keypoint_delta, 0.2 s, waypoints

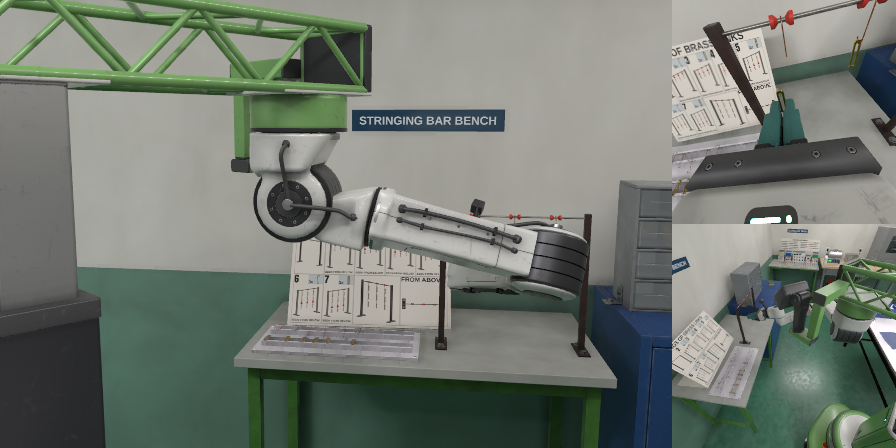R 296 290 1498, 17 31 93, 98 0 -18, 7. Base. Camera 1337, 0 14 99, 100 0 0

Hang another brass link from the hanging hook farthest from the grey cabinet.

R519501521502488503488488507 B500500500
